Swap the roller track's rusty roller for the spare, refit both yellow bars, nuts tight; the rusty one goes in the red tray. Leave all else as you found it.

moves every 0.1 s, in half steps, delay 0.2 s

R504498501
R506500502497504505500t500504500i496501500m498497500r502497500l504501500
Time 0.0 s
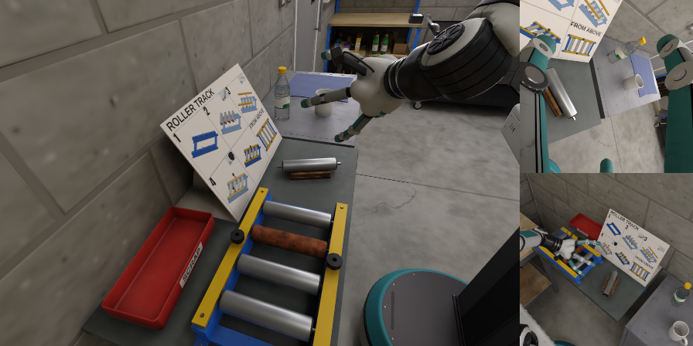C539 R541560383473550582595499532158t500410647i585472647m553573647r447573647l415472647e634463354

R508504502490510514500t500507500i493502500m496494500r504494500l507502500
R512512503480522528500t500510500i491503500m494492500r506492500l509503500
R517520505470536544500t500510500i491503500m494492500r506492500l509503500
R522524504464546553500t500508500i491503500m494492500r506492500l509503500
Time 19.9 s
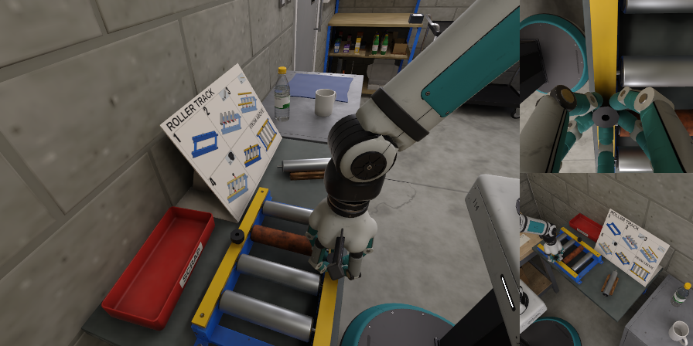C539 R529613319500600500454500589024t500480646i518494646m512515646r488516646l480493647e600477319

R501498502500394500500t500513493l518506490
R501498502500394500500
R501498502500394500500
R501498502500394500500
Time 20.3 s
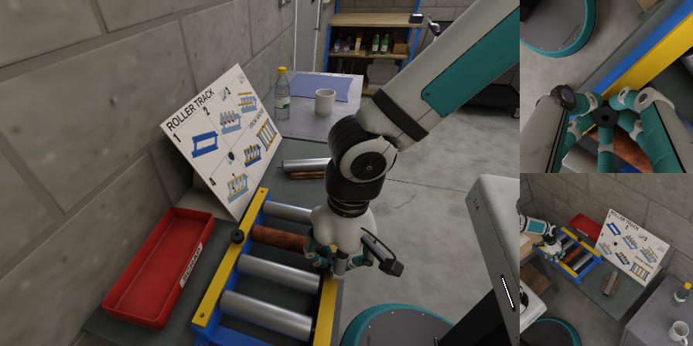C539 R529613319500600500408500539024t500480646i518494646m512515646r488516646l480493647e600477319

R501498502500394500500
R501498504500394500500
R501498504500394500500
R501498504500394500500
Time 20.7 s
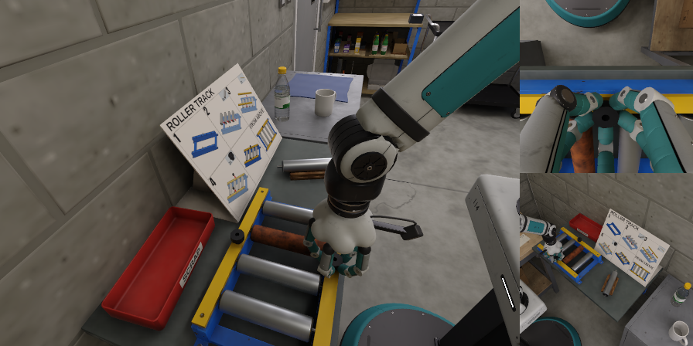C539 R529613319500600500412500453024t500480646i518494646m512515646r488516646l481493647e600477319

R499498502499394502500
R499498502499394502500
R499498502500394500500
R499498502500394500500
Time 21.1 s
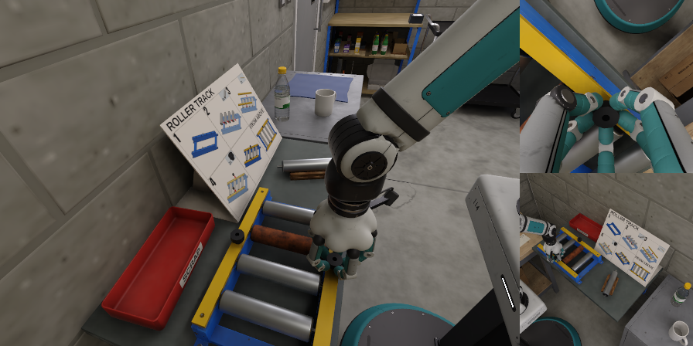C539 R529613319500600500472500404024t500480646i518494646m512515646r488516646l481494646e600477319

R499498502500394500500i484504491m487487490l518505490
R499498502499394502500
R499498502499394502500
R499498502500394500500
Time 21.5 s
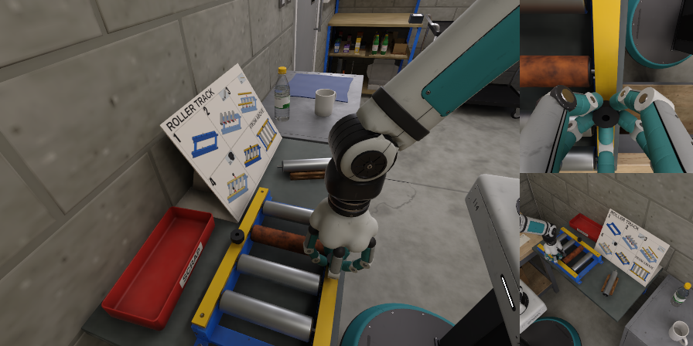C539 R529613319500600500548500412024t500480646i518494646m512515646r488516646l481493646e600477319

R499498502500396500500
R499498502499430502500
R500498500499472502500
R500498500500494500500
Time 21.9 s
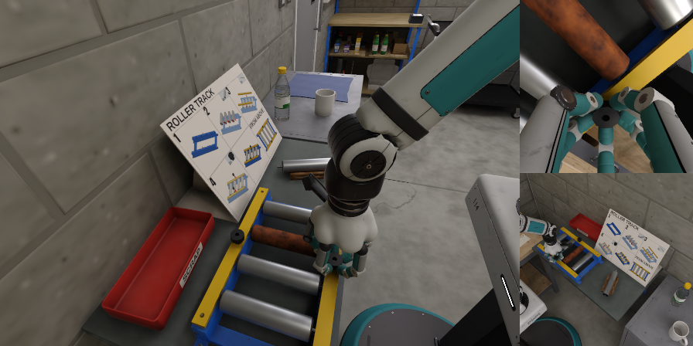C539 R529613320500600500595500469024t500480646i518495646m512515646r488516646l481493646e600477319

hold
Rt500511494i486502492m489489492r510488492l515504492
R500498500499504502500t500505498i494501497m495495497r504495497l507502497
R500498500499506502500t500499500i501500500m500500501r499500500l499500500
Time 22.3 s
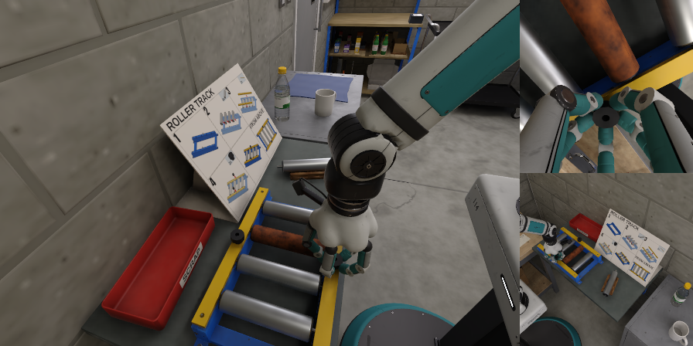C539 R529613320500600500597500475024t500480646i518495646m512515646r488516646l481493646e600477319

R500498500500506500500m500501500
R500498500500510500500t500499500r499500500
R502498501500540500500i500500499m500500499l500499500
R501498502500576500500t500498500i501499500m500501499r499501500l498499500
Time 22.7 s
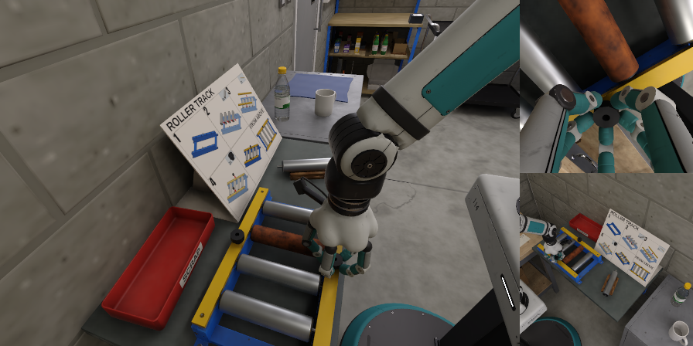C539 R529612320500600500596500472028t500478647i520494646m513517647r487518647l479493647e600477319

R501500502500596500500t500497500i502499500m500502499r498502500l497498500
R502500501500604500500i502500500r498502499
R502498501500606500500m500502499r499501499
R502498501500606500500l499500500
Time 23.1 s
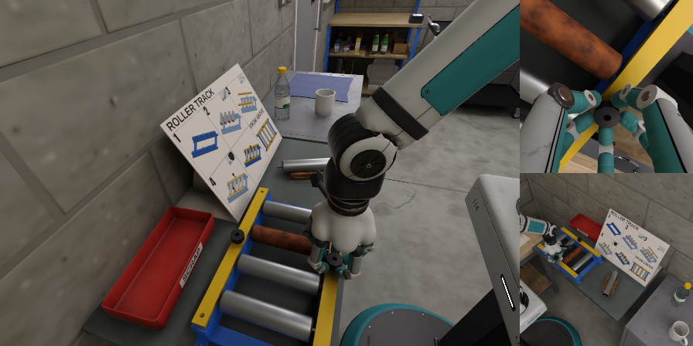C539 R529612320500600500573500432031t500477647i522493646m514518646r485519647l478492647e600477319

R503498503500606500500
R503498503500604500500i501499500m501500501r500501500
R502498501500604500500m501500501
R502500501500606500500
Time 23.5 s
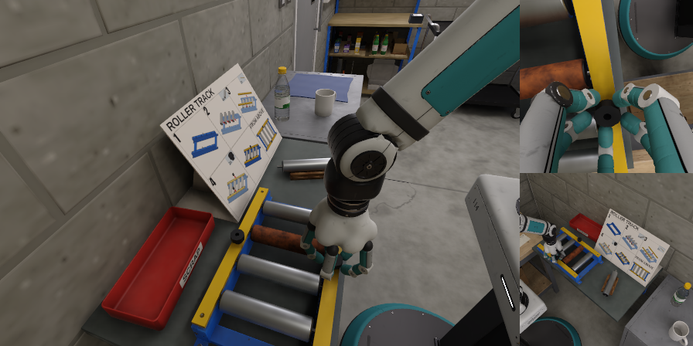C539 R529612320500600500493500400033t500475647i523493646m514520646r485520646l476492647e600477319

R502500501500606500500t500499500
R501498502500606500500
R501498502500606500500
R503498503500606500500
